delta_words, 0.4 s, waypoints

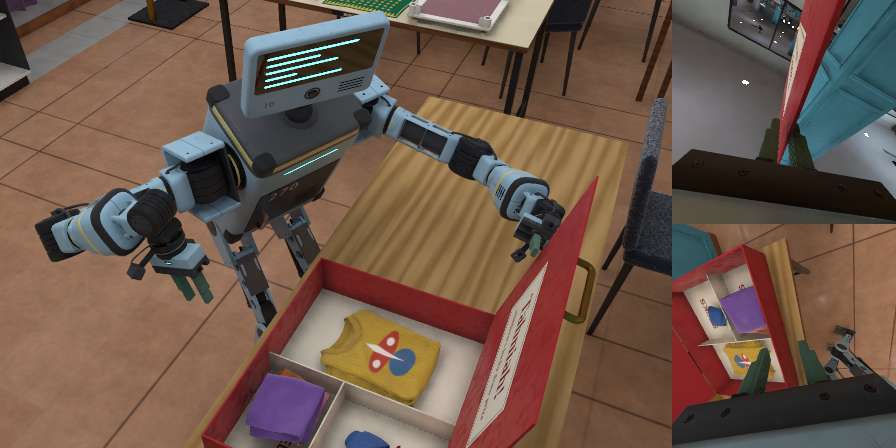R -281 978 862, 29 95 -14, -85 32 42, 40. L 411 903 907, -34 -33 -88, 88 23 -42, 13. Base. Camera 2056, 0 67 74, 100 0 0

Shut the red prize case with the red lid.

R right 0 L left 22 up 4 away 11 tipnear 3 tipright 5 close 1 B500500500
